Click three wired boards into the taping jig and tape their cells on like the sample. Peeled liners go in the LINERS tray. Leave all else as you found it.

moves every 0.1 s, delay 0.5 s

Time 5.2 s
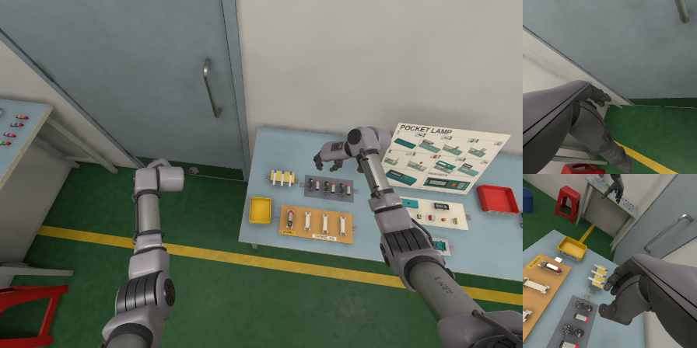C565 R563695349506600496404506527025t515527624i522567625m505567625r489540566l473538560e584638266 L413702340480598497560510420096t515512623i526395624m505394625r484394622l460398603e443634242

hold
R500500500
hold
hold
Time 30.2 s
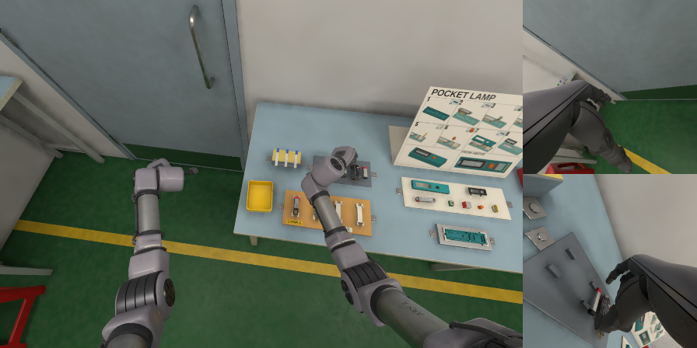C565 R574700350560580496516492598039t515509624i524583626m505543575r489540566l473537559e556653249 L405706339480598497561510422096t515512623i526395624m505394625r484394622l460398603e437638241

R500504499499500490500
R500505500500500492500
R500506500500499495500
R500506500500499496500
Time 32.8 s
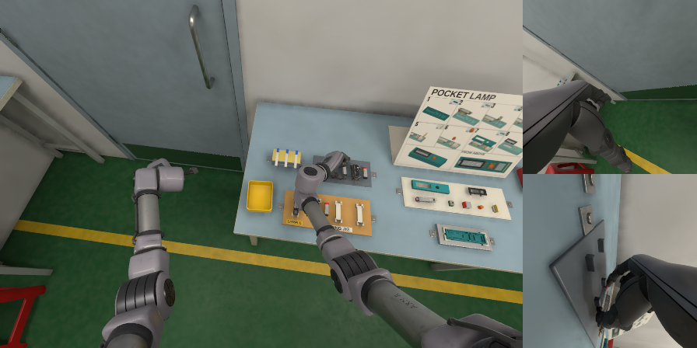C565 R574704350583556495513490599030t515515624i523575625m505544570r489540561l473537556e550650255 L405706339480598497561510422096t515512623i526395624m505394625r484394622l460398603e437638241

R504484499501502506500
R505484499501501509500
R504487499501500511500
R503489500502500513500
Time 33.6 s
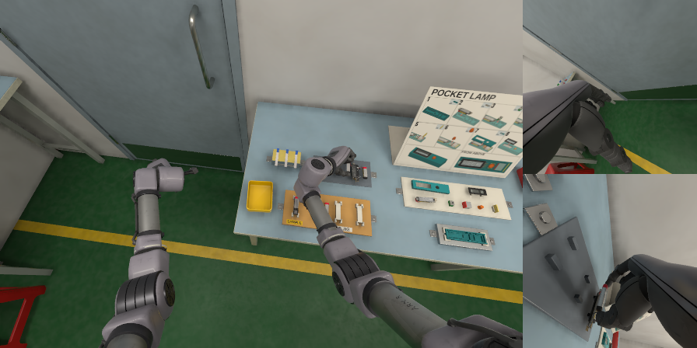C565 R575696350576564491521490597030t515515624i523575625m505544567r488541560l473538554e551651254 L405706339480598497561510422096t515512623i526395624m505394625r484394622l460398603e437638241

R503490499503500520500
R502492500502500520500
R501495500502500519500
R500497500503500520500
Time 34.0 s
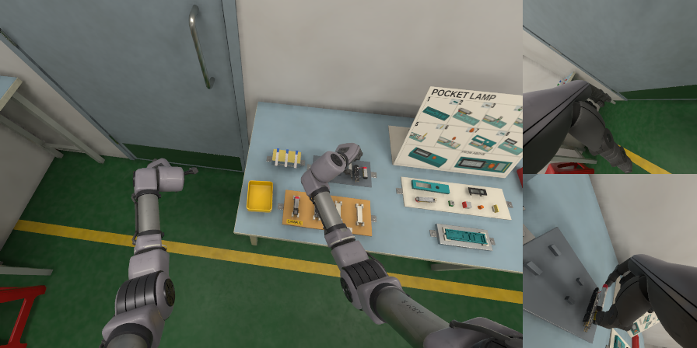C565 R576693350559580493522493597030t515515624i523575625m505544567r488541560l473538554e556652250 L405706339480598497561510422096t515512623i526395624m505394625r484394622l460398603e437638241

R499498500503500520500
R499499500503500520500
R499499501502500520500
R499499500502500520500
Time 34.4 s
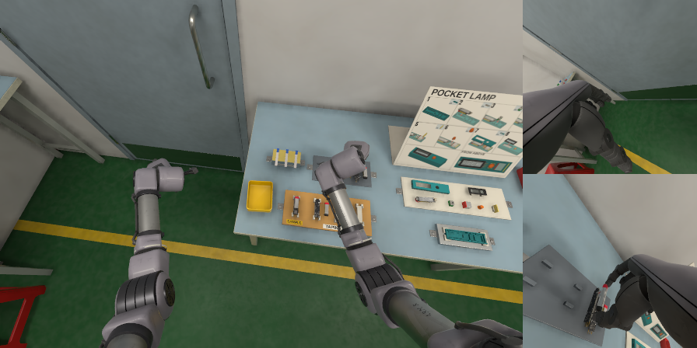C565 R576690350535594496524496597030t515515624i523575625m505544567r488541560l473538554e564653248 L405706339480598497561510422096t515512623i526395624m505394625r484394622l460398603e437638241

R499499500503500519500
R498500500503500520500
R495501501503500520500
R493503501503500520500
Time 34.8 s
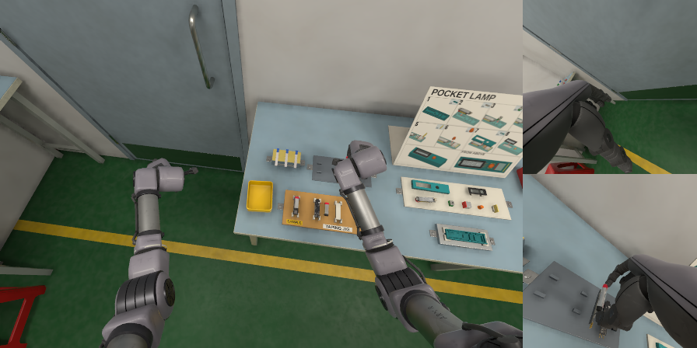C565 R574689350507600500524499597030t515515624i523575625m505544567r488541560l473538554e576652246 L405706339480598497561510422096t515512623i526395624m505394625r484394622l460398603e437638241

R491504501503500519500
R489505501502500520500
R489505502502500520500
R489505502503500520500
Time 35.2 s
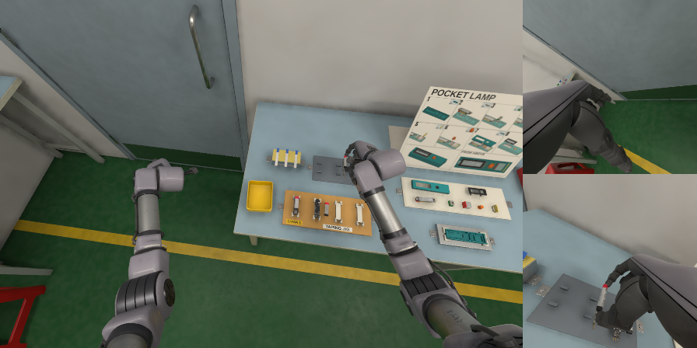C565 R572689350479598503524502597030t515515624i523575625m505544567r488541560l473538554e588649244 L405706339480598497561510422096t515512623i526395624m505394625r484394622l460398603e437638241

R489505501503500519500
R490505501503500517500
R491504501502500515500
R493503501502500512500
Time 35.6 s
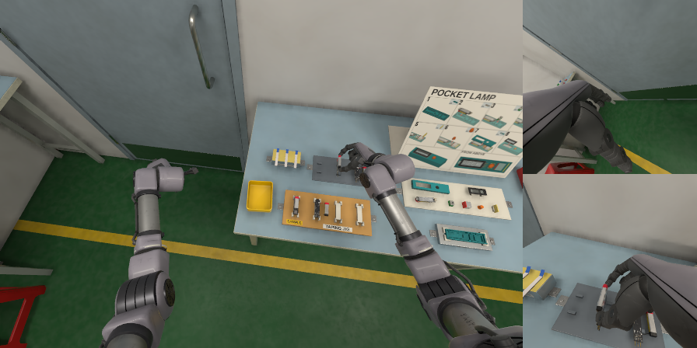C565 R567690351453588505523506597030t515515624i523575625m505544567r488541560l473538554e596646243 L405706339480598497561510422096t515512623i526395624m505394625r484394622l460398603e437638241

R495502501501500508500
R498501501501500504500
R499500501500500502500
R500500500
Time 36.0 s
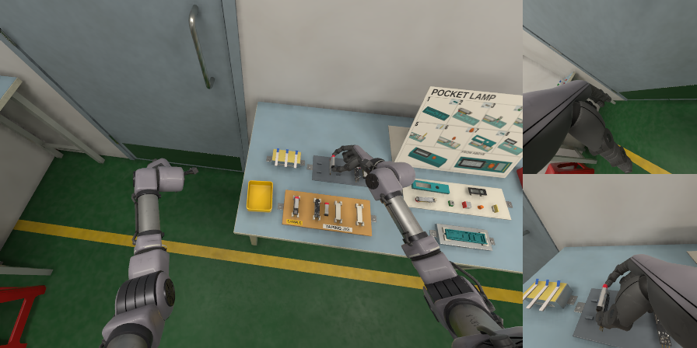C565 R562692351432573508521508597030t515515624i523575625m505544567r488541560l473538554e599644242 L405706339480598497561510422096t515512623i526395624m505394625r484394622l460398603e437638241

hold
hold
hold
hold
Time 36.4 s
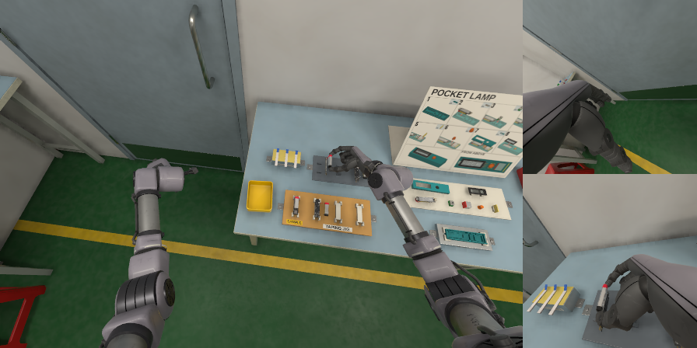C565 R560692352425566509520509598030t515515624i523575625m505544567r488541560l473538554e599644243 L405706339480598497561510422096t515512623i526395624m505394625r484394622l460398603e437638241

hold
hold
hold
R493501501
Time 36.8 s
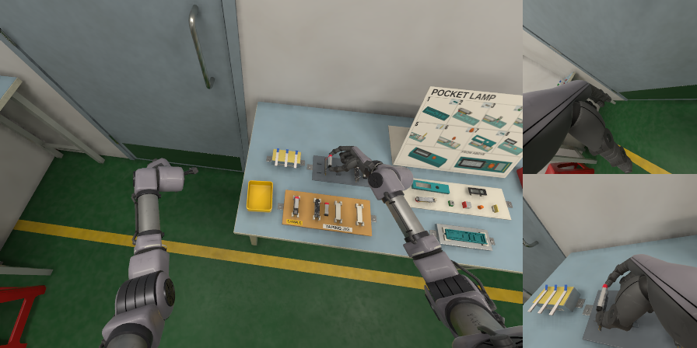C565 R560692352425565509520509598030t515515624i523575625m505544567r488541560l473538554e599644243 L405706339480598497561510422096t515512623i526395624m505394625r484394622l460398603e437638241

R486501502
R481502503
R482504503
R488507503
R495510501
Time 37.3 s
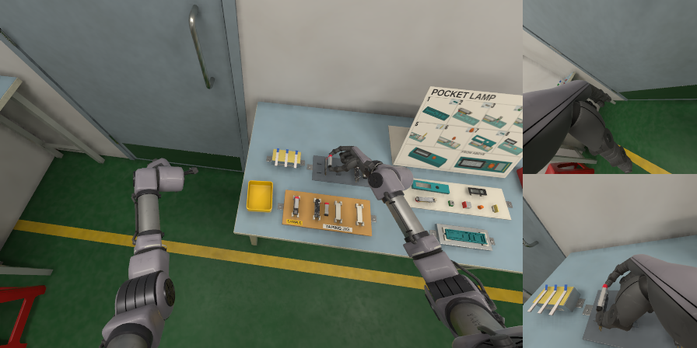C565 R560692352425565509520509598030t515515624i523575625m505544567r488541560l473538554e599644243 L405706339480598497561510422096t515512623i526395624m505394625r484394622l460398603e437638241

R502508500500500499500
R506505499500500498500
R508501499500500497500
R508501499499500497500
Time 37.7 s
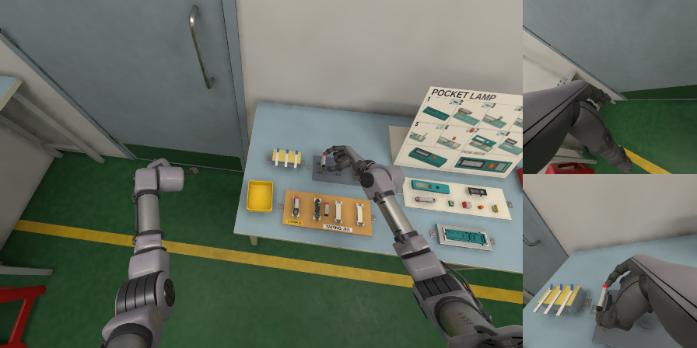C565 R554693352425565509520510598030t515515624i523575625m505544567r488541560l473538554e593647243 L405706339480598497561510422096t515512623i526395624m505394625r484394622l460398603e437638241

R506502499499500497500
R505502500500500497500
R504503499500500497500
R504503499500500497500
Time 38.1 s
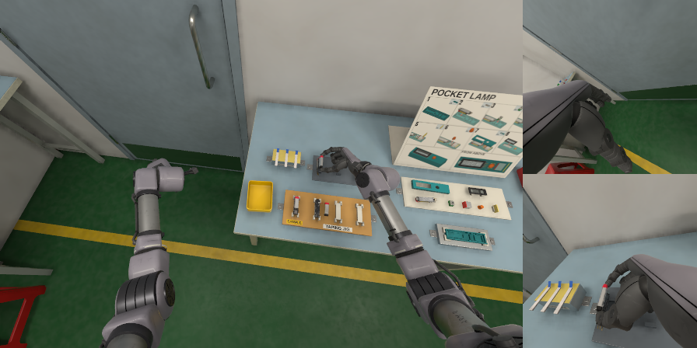C565 R553696353426566509520509598030t515515624i523575625m505544567r488541560l473538554e591647244 L405706339480598497561510422096t515512623i526395624m505394625r484394622l460398603e437638241

R503503499499500497500
R502502500499500497500
R501502500500500497500
R501503500500500497500
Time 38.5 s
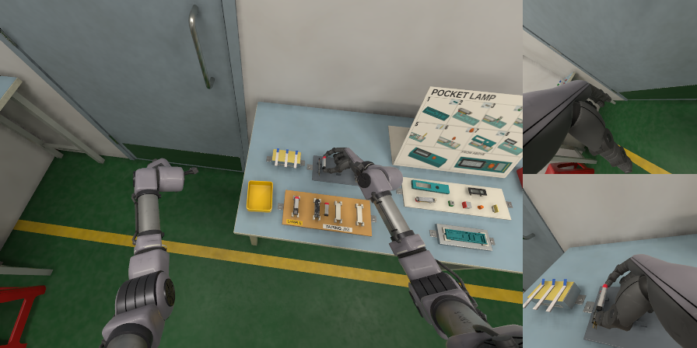C565 R556697353429570509520509597030t515515624i523575625m505544567r488541560l473538554e592647244 L405706339480598497561510422096t515512623i526395624m505394625r484394622l460398603e437638241

R502504499
R502503500499500498500
R502503500500500497500
R501502500500500497500
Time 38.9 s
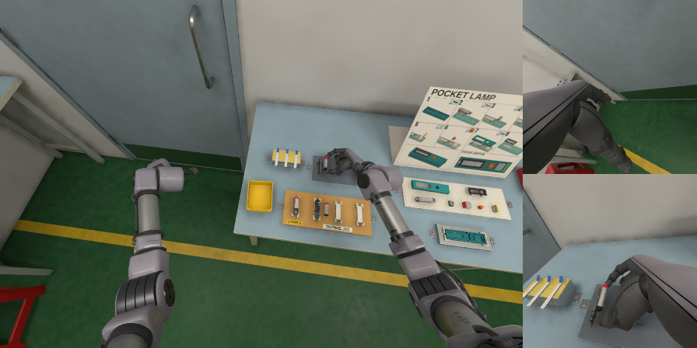C565 R558698352432573508521509597030t515515624i523575625m505544567r488541560l473538554e592647244 L405706339480598497561510422096t515512623i526395624m505394625r484394622l460398603e437638241

hold
hold
hold
hold
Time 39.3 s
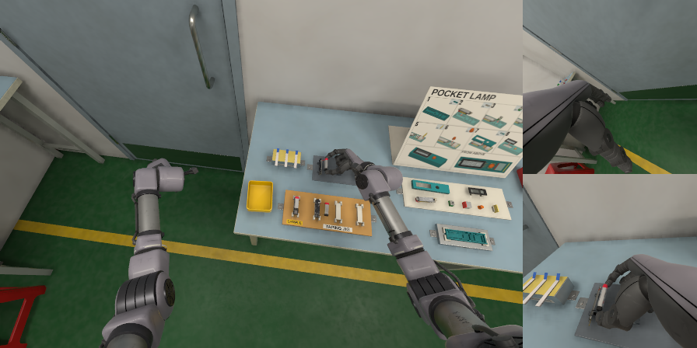C565 R558700352434575508521508597030t515515624i523575625m505544567r488541560l473538554e591647244 L405706339480598497561510422096t515512623i526395624m505394625r484394622l460398603e437638241

hold
hold
hold
R499501500500500499500
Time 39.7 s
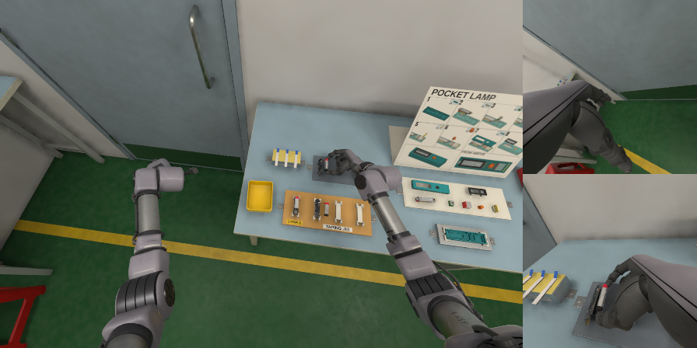C565 R559700352436577508521508597030t515515624i523575625m505544567r488541560l473538554e591648244 L405706339480598497561510422096t515512623i526395624m505394625r484394622l460398603e437638241

R499502500499500498500t500505500i499495500m500500499r500500499
R499502500499500497500
R500502501500500497500
R500502501500500497500m500500501
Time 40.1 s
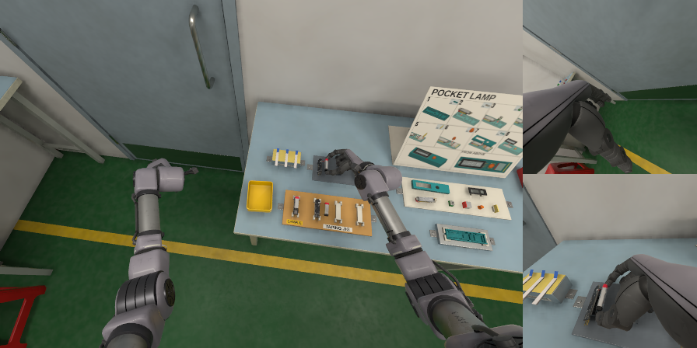C565 R559700352436577508521508597030t515515624i523575625m505544567r488541560l473538554e591648244 L405706339480598497561510422096t515512623i526395624m505394625r484394622l460398603e437638241

R500502500499500497500r500500501
R499501500499500497500t501504499
R499501500500500497500
R499502500500500497500i500496499
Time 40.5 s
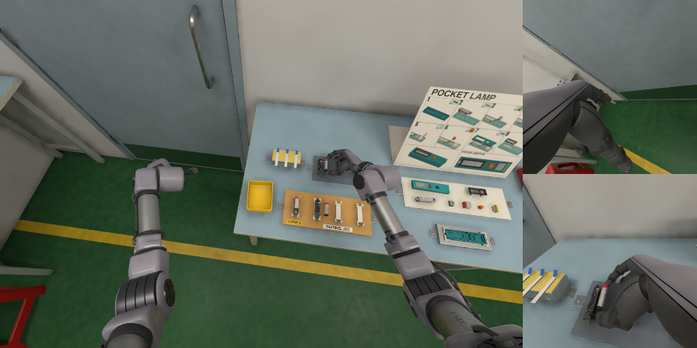C565 R558701352438578507521508597030t515515624i523575626m505544567r488541559l473538554e589648244 L405706339480598497561510422096t515512623i526395624m505394625r484394622l460398603e437638241

R499502500500500497500
R499502501
R499502500500500498500
R499502500499500497500
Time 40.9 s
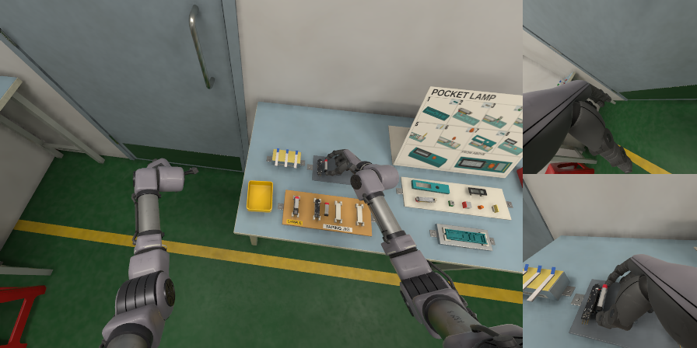C565 R559702352441581507522508597030t514515624i523575626m505544567r488541560l473538554e588649244 L405706339480598497561510422096t515512623i526395624m505394625r484394622l460398603e437638241

hold
R499501501500500498500
R499502500500500498500
R499502500500500497500
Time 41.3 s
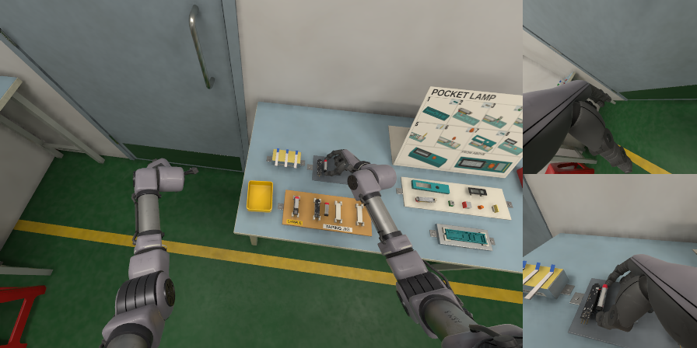C565 R558703352444583507522507597030t515514624i523575625m505544568r488541560l473538554e586649244 L405706339480598497561510422096t515512623i526395624m505394625r484394622l460398603e437638241

R499502500
R499502500499500498500
R500502500
R501502500500500499500
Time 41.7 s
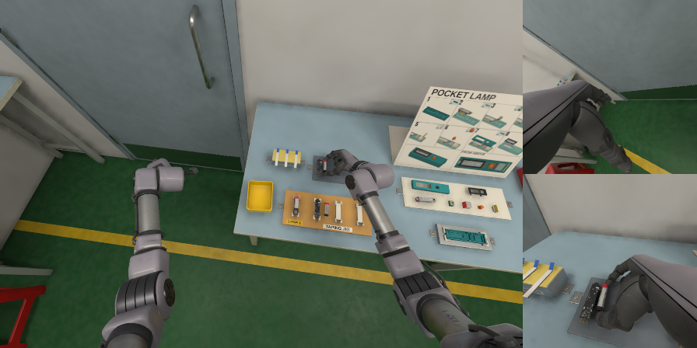C565 R558703352447585506522507597030t515514624i523575625m505544568r488541560l473538554e585650244 L405706339480598497561510422096t515512623i526395624m505394625r484394622l460398603e437638241

R502502500500500499500
R503501499500500498500
R503501499
R502501499500500499500
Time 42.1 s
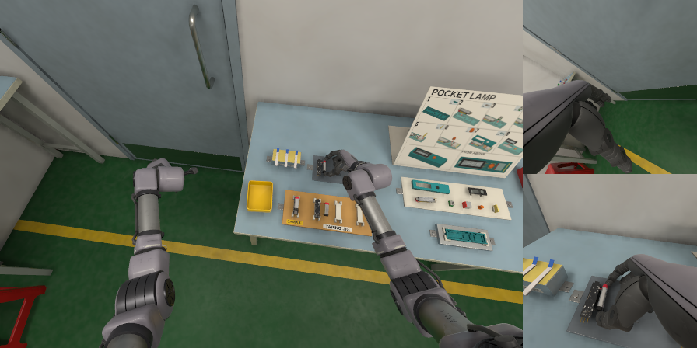C565 R558704352450586506522506597030t515514624i523575625m505544568r488541560l473538554e583650244 L405706339480598497561510422096t515512623i526395624m505394625r484394622l460398603e437638241

R502501499499500499500
R502502499499500498500
R503502499
R502502499500500498500
